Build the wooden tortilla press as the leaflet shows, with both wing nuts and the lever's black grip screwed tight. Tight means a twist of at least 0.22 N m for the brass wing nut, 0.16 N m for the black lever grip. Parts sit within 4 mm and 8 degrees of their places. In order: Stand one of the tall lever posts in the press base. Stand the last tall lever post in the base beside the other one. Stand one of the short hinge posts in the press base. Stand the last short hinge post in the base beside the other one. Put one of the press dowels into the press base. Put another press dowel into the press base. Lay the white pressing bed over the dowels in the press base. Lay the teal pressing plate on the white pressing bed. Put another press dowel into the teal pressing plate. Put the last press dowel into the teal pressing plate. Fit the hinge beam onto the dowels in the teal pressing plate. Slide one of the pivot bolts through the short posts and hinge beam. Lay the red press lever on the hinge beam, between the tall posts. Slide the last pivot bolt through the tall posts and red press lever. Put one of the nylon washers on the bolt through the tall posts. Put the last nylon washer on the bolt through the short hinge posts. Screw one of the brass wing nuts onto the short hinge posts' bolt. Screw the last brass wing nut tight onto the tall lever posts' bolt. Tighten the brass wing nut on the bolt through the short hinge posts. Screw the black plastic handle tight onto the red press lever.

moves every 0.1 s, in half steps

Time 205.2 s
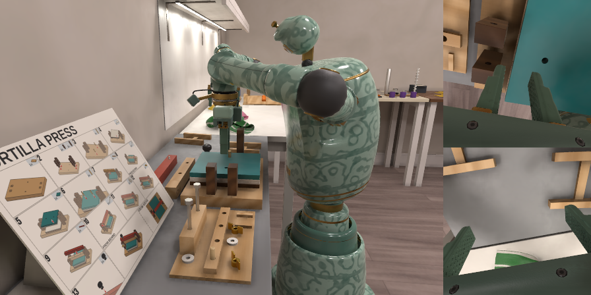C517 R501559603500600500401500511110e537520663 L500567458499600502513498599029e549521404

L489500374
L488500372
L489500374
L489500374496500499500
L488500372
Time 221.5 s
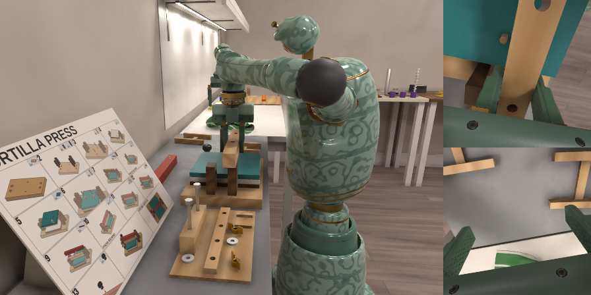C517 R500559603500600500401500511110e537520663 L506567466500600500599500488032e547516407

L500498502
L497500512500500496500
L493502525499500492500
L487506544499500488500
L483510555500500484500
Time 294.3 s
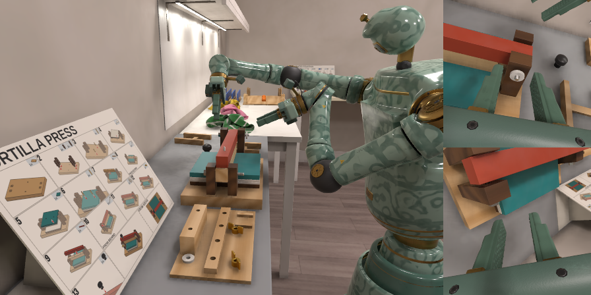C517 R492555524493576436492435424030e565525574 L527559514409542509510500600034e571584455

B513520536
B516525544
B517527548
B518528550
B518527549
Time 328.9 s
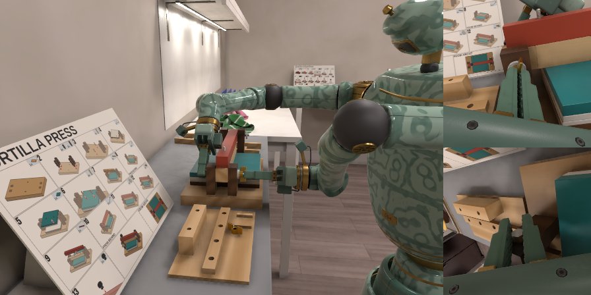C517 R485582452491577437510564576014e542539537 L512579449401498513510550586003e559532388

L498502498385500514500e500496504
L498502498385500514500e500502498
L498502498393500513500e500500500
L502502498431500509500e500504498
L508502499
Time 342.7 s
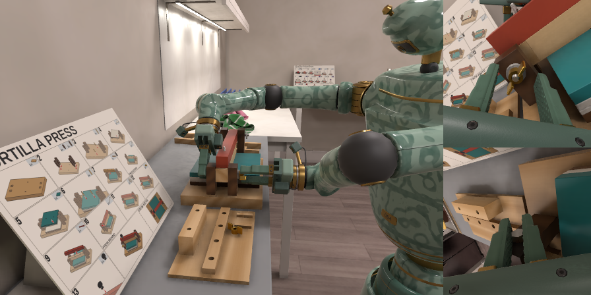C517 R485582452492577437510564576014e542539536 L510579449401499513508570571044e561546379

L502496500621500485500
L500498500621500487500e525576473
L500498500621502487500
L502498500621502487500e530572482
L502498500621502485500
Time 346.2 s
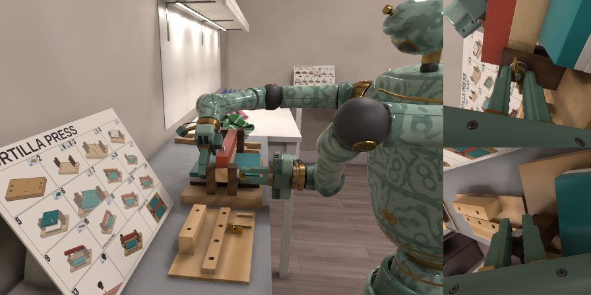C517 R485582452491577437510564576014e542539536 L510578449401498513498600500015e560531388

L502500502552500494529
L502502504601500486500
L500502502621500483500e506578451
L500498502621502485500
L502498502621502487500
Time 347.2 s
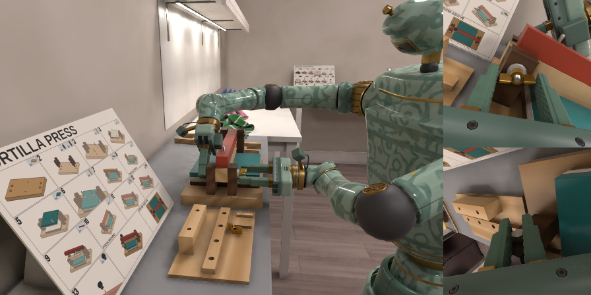C517 R485582452491577437510564576014e542539536 L510579449401499512512466593044e567567372

L502498500621500485500e535568494
L502498500621500485500
L500496502621502485500e541564505
L500498500613502486460
L502498500571500491460
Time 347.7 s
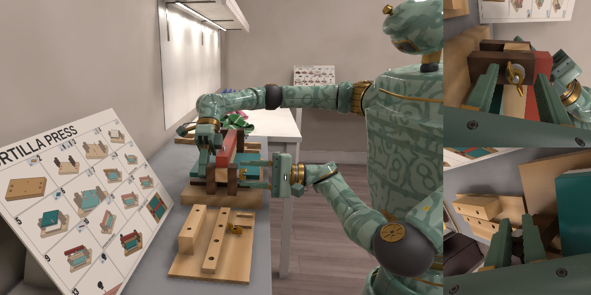C517 R485582452491577437510564576014e542539536 L510579449401499512502401511036e578584372

L502500500526500499464
L502498500
hold
L502498500498500500500
hold
hold
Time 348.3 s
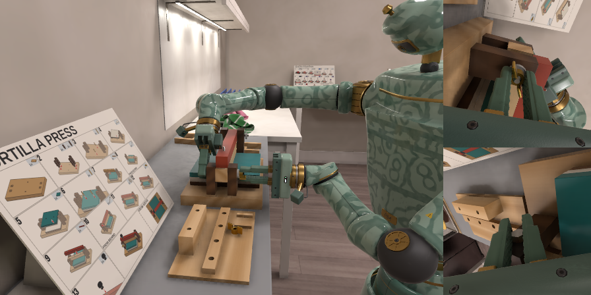C517 R485582452491577437510564576014e542539536 L510579449401499512501400500015e579586372

hold
hold
L502498502474500503500e485482496
L502498502449500508500
L502498502439500510500
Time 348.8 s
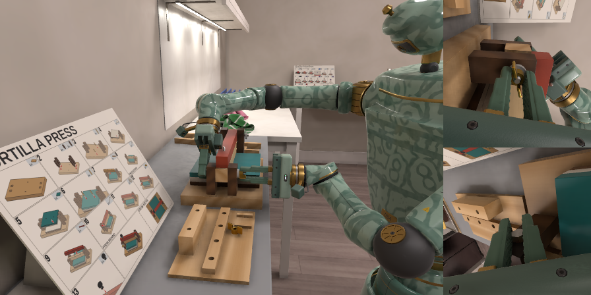C517 R485582452492577437510564576014e542539536 L510579449401499512504403523015e577583372

L502498500439500510500
L502498500436500508500e475462497
L502498500437500510500
L502498502439500510500
L502500502437500510500
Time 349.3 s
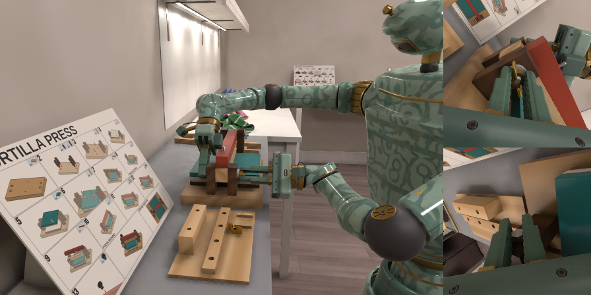C517 R485582452492577437510564576014e542539537 L510579449401499512510432573015e571575371

L502498502436500508500e480460502
L502500500438500508500
L504500501439500510500
L504500501439500510500e481462506
L504500501438500508500
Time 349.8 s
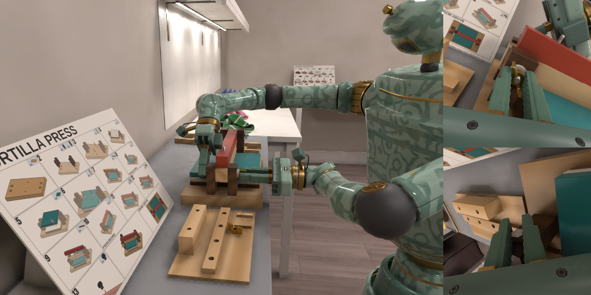C517 R485582452492577437510564576014e542539536 L510579449401498512512483598015e566565372

L504500500438500508500
L504500500436500508500
L504500501436500508500
L504500501438500508500e486456516
L504502500438500508500
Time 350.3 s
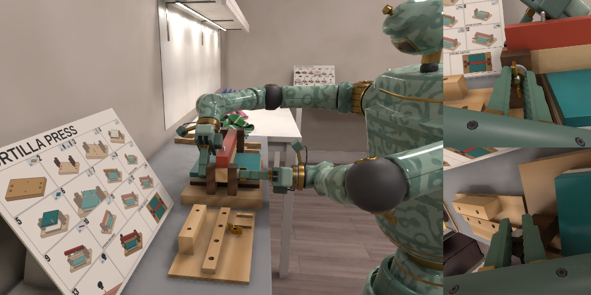C517 R486582452492577437510564576014e542539537 L510579449401498512510540591015e563554375

L504502500438500508500
L504502500438500508500
L504502500438500506500
L504502500436500506500
L504502500436500508500e493456527
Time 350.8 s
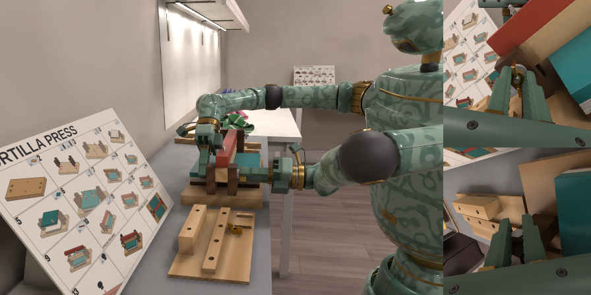C517 R485582452492577437510564576014e542539536 L510579449401498513505584554015e560544380

L504502500438500508500
L504502500438498508500
L504502500438498508500
L504502498436500506500
L504502498438500506500e500478516
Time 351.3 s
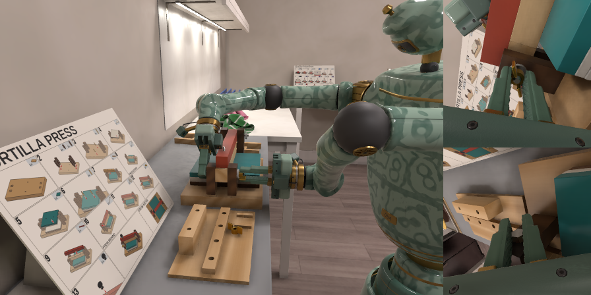C517 R485582452492577437511564576014e542539536 L510578449401498513498600499015e559533387

L504502500454500506500
L504502500470498504500e500498504
L504502500478498503500e500504500
L504502500480500500500e500506496
L504502500478500501500
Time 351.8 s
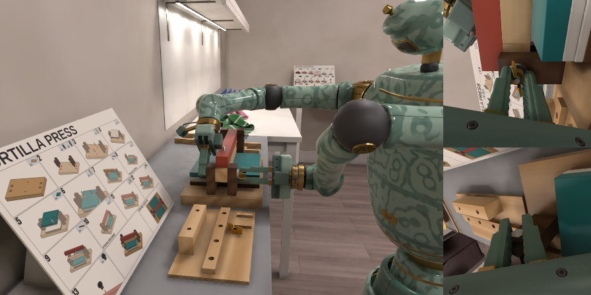C517 R485582452491577437510564576014e542539536 L510578449401499512495596474015e559532388

L504502500480500502500
L504502500488500501500
R502498500500500500500 L502498500500500500500
hold
hold
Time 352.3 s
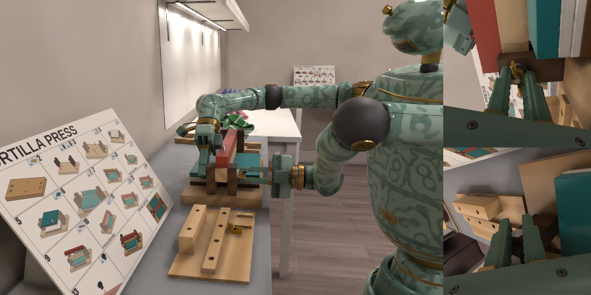C517 R485582452492577436510564576014e542539537 L510578449401498512495595468015e559531389

hold
hold
L502500500508500499529
L504500500550500494500
L504500500595500488500
L502500500617502486500
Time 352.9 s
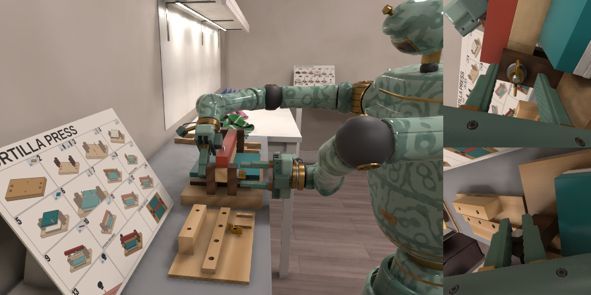C517 R485582452492577436510564576014e542539537 L510579449401499512501599514044e560538384

L502498502621502487500e511576456
L502498502621502487500
L502498502621500485500
L502498500621500485500e525574473
L502498500621502485500
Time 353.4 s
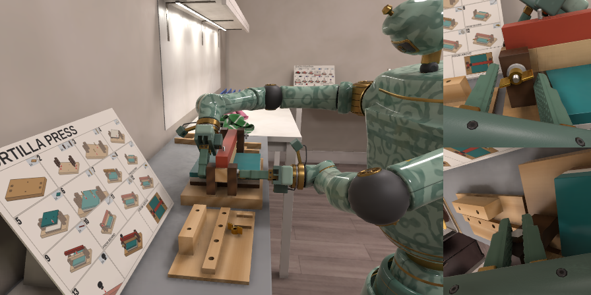C517 R485582452492577436510564576014e542539537 L510579449401499512511530595044e564559374

L502496500621502487500
L502498500619500487500e533570488
L502498500619500485500
L502498502621502485500
L502498500621502485500e539564503
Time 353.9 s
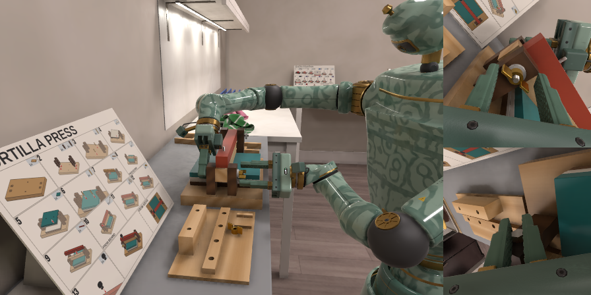C517 R485582452492577436510564576014e542539537 L510579449401500512509427568044e574578371

L502498500613500486460
L502498500572500493460
L502498500526500499470
hold
hold
R502498500
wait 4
L504494500
hold
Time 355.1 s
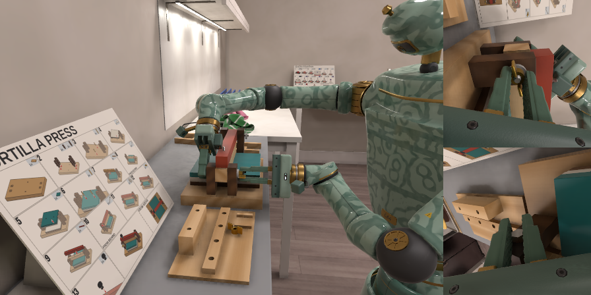C517 R485582452492577436511564576014e542539537 L510579449401500512504405531015e579586372

hold
L504494500488500503500
L504494500480500504500
L504494500484500504500
L504494500492500503500
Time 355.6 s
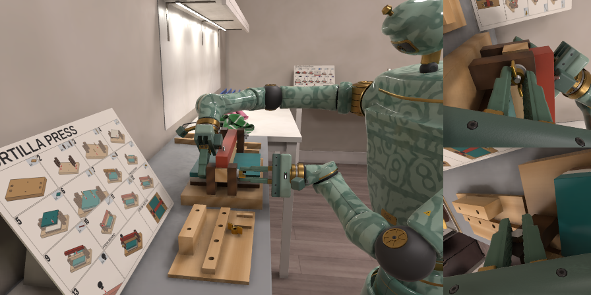C517 R485582452492577436511564576014e542539537 L510579449401500512505408540015e578585372

hold
hold
L504494500486500504500e492486497
L504494500478500505500
L504494501482500504500
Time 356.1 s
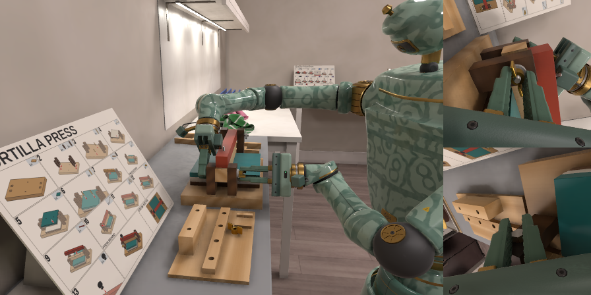C517 R485582452492577436511564576014e542539537 L510579449401500512506412548015e577583372

hold
hold
L504496500487500506500
L504496500477500507500
L504496500480500504500
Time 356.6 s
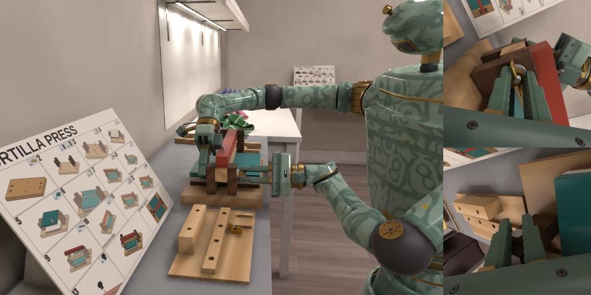C517 R485582452492577436510564576014e542539537 L510579449401500512507418557015e576582372

hold
hold
L504496501488500503500
L504496501482500504500
L504496501486500504500
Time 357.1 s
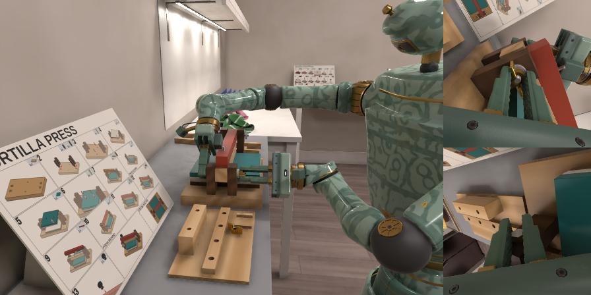C517 R485582452492577436510564576014e542539537 L510579449401500512508423563015e575581372

hold
hold
L504496501488500503500
L504496501480500504500
hold
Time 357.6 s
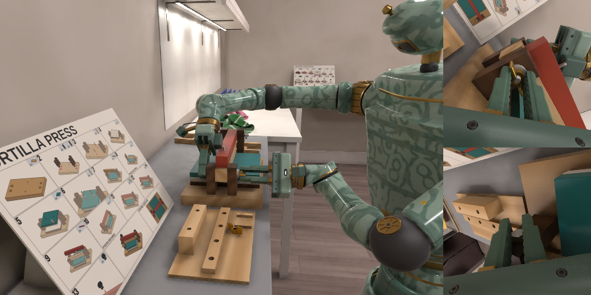C517 R485582452492577436510564576014e542539537 L510579449401500512508428569015e575580372

hold
hold
L504496501488502503500
L504496501480502504500
L504496501484500504500
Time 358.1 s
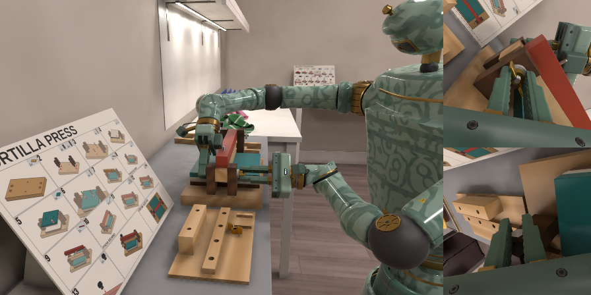C517 R485582452492577436510564576014e542539537 L510579449401500512509433574015e574579371

hold
hold
L504496501486500504500e492486497
L504496501480500504500
L504496501484500504500
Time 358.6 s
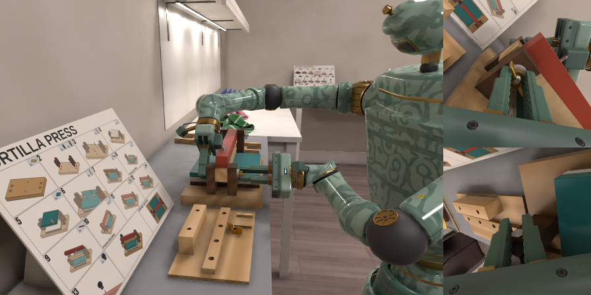C517 R485582452492577436510564576014e542539537 L510579449401500512510439579016e573577371

hold
hold
L504496501488502503500
L504496501480502504500
L504496501484500504500
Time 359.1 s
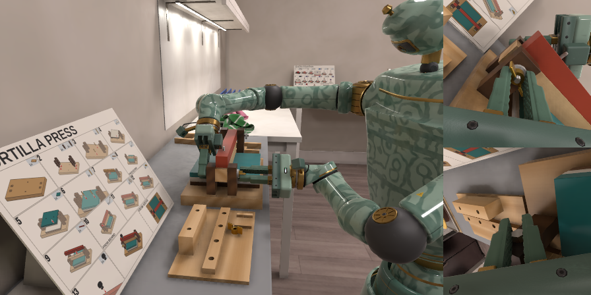C517 R485582452492577436510564576014e542539537 L510579449401500512510446583016e572576371

hold
hold
L504496501486500504500
L504496501480500504500
L504496501484500504500
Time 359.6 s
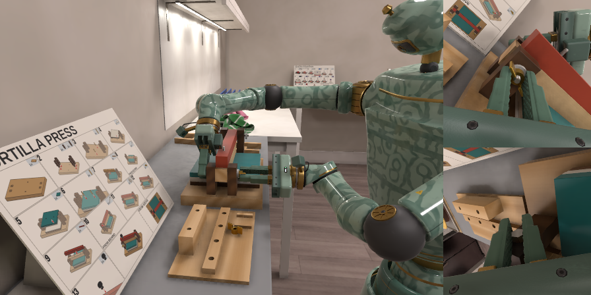C517 R485582452492577436510564576014e542539537 L510579449401500512510452587016e571575371

hold
hold
L504496501486502504500
L504496501478500505500
L504496501482500504500
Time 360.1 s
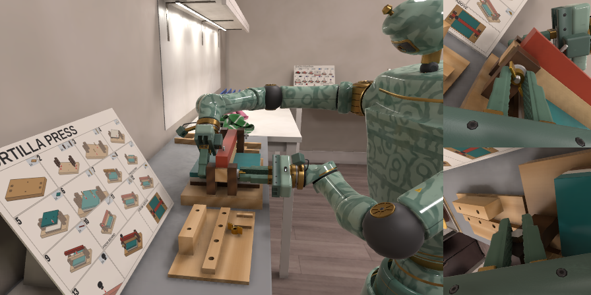C517 R485582452492577436510564576014e542539537 L510579449401500512511459591016e571573371

hold
hold
L504496501486502504500
L504496501480502504500
L504496501482500504500
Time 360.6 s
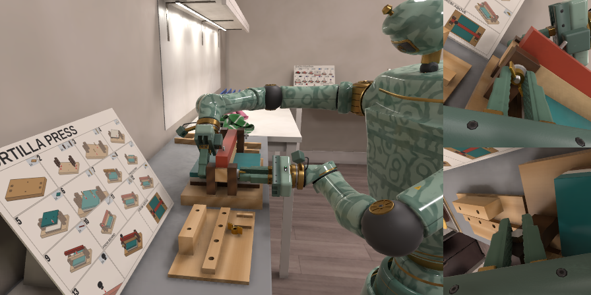C517 R485582452492577436510564576014e542539537 L510579449401499512511466593016e570572371

hold
hold
R502498500500500500516 L504496501496502502528
hold
hold
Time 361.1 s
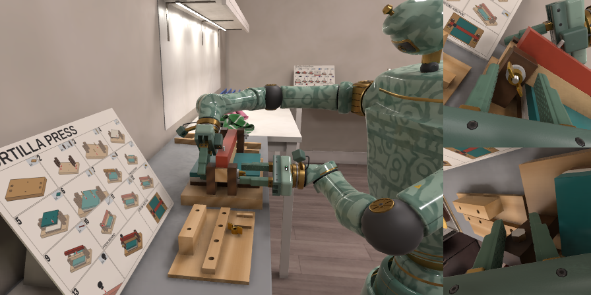C517 R486582452492576436510564576030e542539537 L510578449401499512512468594044e570572371

hold
hold
R500494504 L502500500
R501486510 L506500499
R501466522502500500500 L522498497498500498500
R502444536506500499500 L537494491496500497500e505506491
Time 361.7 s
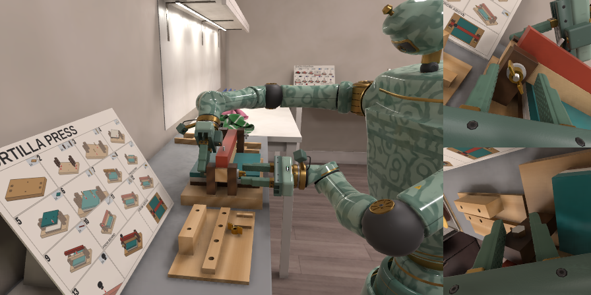C517 R485579454492577437511564576030e543538538 L512579449401499513512470594044e570572371

R511416541512500499500 L540484485488500483500e502496484
R523400539520500498500 L531478476476502469500e497480478
R544402543526500497500 L510480465464506452500e490454467
R561416553532500496500 L490488451456510441500e485428460
R581448567532500496500 L479500442456516435500
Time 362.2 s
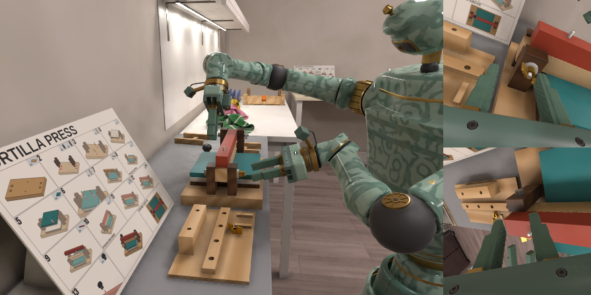C517 R493556466493587452512549586030e547521543 L516575441407534512509490599044e569564363

R596474579532498496500 L474508435455520433472
R603492584532500494500 L473512431459524430500
R605498586532500494500 L475510429463528430500
R607502586530500494500 L479510430469532431500e497448490
R607504586530500494500 L482512432473536431500e491462511
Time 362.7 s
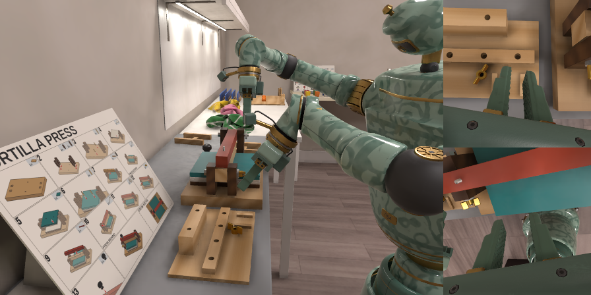C517 R520553487496597476513524596030e561514560 L509578422447585507533513593016e568543354

R603512584529500492500 L485520441478538432500e484470530
R596522579529500492500 L490526449482536436500e478480549
R574530559526500495500 L496530464487530447500
R549528538518498496500 L499524478494520465500
R527518519510498497500 L501516488496510482500
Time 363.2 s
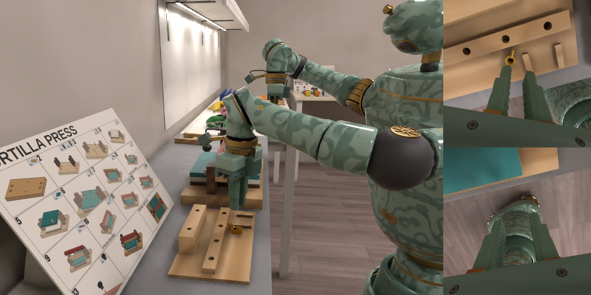C517 R541559504499600498514502599030e572515570 L507584411498600502563500578016e563539365

R511506507504500498500
R502500502
hold
hold
hold
L500500500
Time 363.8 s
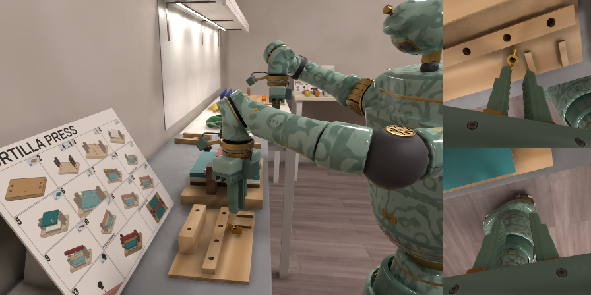C517 R542560505500600499514501599030e572515570 L506585410500600501564499577016e563539366

L498502500
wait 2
L502498500
hold
L500506498
L500518496
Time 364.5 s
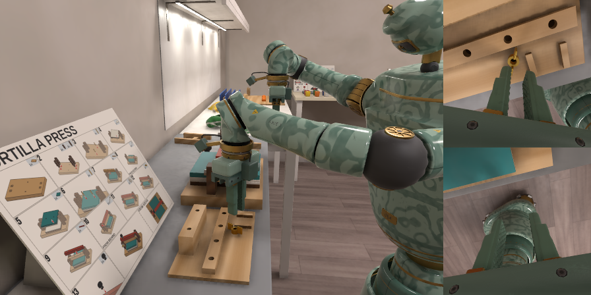C517 R542560505500600499514501599030e572515570 L506587410500600501564499577016e563540366

L498532496498498500500
L497542494
L500538496498498500500
L500528498
L500514500
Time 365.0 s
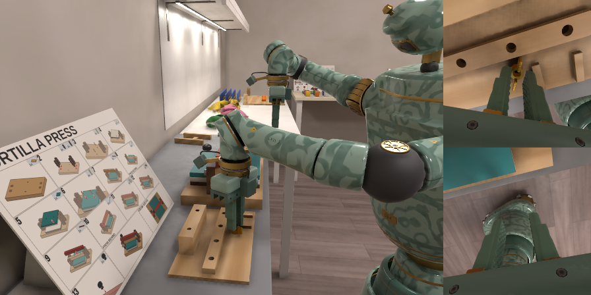C517 R542560505500600499514501599030e572515570 L505596409500600499562500578016e563545367

hold
hold
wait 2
L502498500500500502484
hold
hold
